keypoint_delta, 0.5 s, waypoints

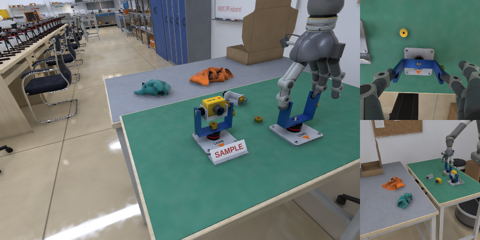R 331 263 513, 2 100 -1, 93 -1 37, 102, tips 0 -68 176, 30 94 176, 0 57 178, -30 94 176. Camera 384, -4 52 85, 100 8 0

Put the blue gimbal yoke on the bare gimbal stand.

R500503500488500495512499505t500492500i500504498m500509500r500504498
